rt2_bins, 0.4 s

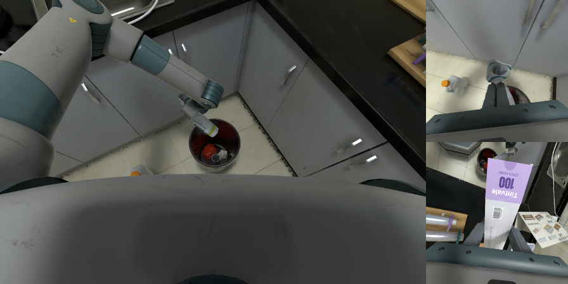R 594 -455 1060, 35 24 -91, 70 57 42, 57. L 540 110 515, 33 39 -86, 78 -63 1, 2. Base. Head 0 69. Camera 111 -2 1231, 36 0 -93, 1 -100 0

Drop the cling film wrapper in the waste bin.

0 128 128 128 128 128 128 146 128 127 124 128 127 126 245 128 128 128 128 128
